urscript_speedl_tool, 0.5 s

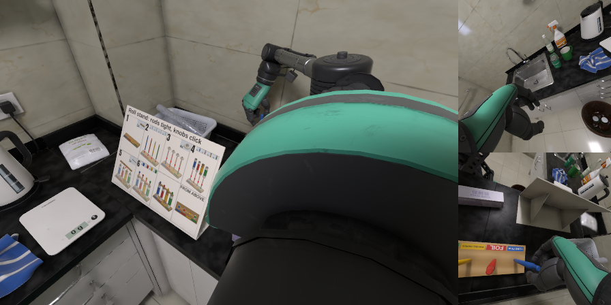R 121 410 684, 31 94 15, -84 35 -41, 11, tips 15 29 124, 15 66 126, 7 43 74, -10 40 66, -22 39 59. L -470 252 -184, 1 100 -1, 95 -1 -32, 30, tips 15 -24 125, 24 -69 126, 6 -69 126, -10 -41 66, -21 -39 59. Base. Head -63 38. Camera 1433, 2 63 78, 100 -2 0

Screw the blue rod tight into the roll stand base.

speedl(in_tool([-0.001, 0.000, -0.001, -0.01, 0.02, 0.06]), a=5) # right
rq_move(255) # right
set_thumb([0.002, 0.009, 0.000]) # right
set_index([0.002, -0.020, -0.002]) # right
set_middle([0.000, 0.000, 0.000]) # right
set_ring([0.000, 0.000, 0.000]) # right
set_little([0.000, 0.000, 0.000]) # right
speedl(in_tool([0.000, 0.000, 0.000, 0.00, 0.00, 0.00]), a=5) # left
rq_move(176) # left
set_thumb([0.000, 0.000, 0.000]) # left
set_index([0.000, 0.000, 0.000]) # left
set_middle([0.000, 0.000, 0.000]) # left
set_ring([0.000, 0.000, 0.000]) # left
set_little([0.000, 0.000, 0.000]) # left
set_base([0.000, 0.000, 0.000])
set_head([0.00, 0.00])
